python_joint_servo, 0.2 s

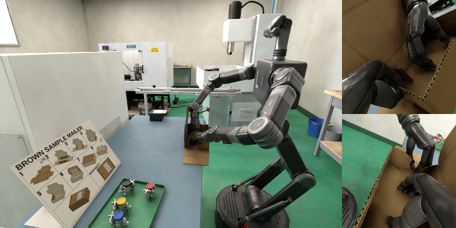R joints 74 20 -115 73 136 -36 -58, 409 2 819, -26 7 -96, 12 99 4, 64, tips 18 11 125, 21 90 126, 4 90 125, -11 89 121, -27 93 108. L joints 44 53 -85 105 -4 -21 69, 440 135 833, 27 -23 -94, -76 55 -35, 0, tips 16 -42 122, 21 -56 125, 4 -57 124, -12 -55 122, -27 -57 110. Torso joints 377. Base. Camera 385 1133 1409, 18 -92 -34, -98 -19 -2
right.servo_j([1.297, 0.358, -2.007, 1.270, 2.367, -0.627, -1.019])
right.gripper.move(0.064)
right.move_thumb(0.018, 0.011, 0.125)
right.move_index(0.021, 0.090, 0.126)
right.move_middle(0.004, 0.090, 0.125)
right.move_ring(-0.011, 0.089, 0.121)
right.move_little(-0.027, 0.093, 0.108)
left.servo_j([0.770, 0.923, -1.488, 1.826, -0.077, -0.359, 1.211])
left.gripper.move(0.000)
left.move_thumb(0.016, -0.042, 0.122)
left.move_index(0.021, -0.056, 0.125)
left.move_middle(0.004, -0.057, 0.124)
left.move_ring(-0.012, -0.055, 0.122)
left.move_little(-0.027, -0.057, 0.110)
torso.move(0.377)
base.move(0.000, 0.000, 0.000)

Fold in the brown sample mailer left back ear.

right.servo_j([1.277, 0.352, -2.010, 1.248, 2.368, -0.639, -1.032])
right.gripper.move(0.071)
right.move_thumb(0.015, 0.004, 0.124)
right.move_index(0.021, 0.089, 0.126)
right.move_middle(0.004, 0.089, 0.125)
right.move_ring(-0.012, 0.092, 0.121)
right.move_little(-0.027, 0.092, 0.109)
left.servo_j([0.627, 0.816, -1.348, 1.828, -0.219, -0.550, 1.281])
left.move_thumb(0.017, -0.048, 0.120)
left.move_index(0.021, -0.051, 0.123)
left.move_middle(0.004, -0.055, 0.123)
left.move_ring(-0.012, -0.053, 0.122)
left.move_little(-0.027, -0.056, 0.110)
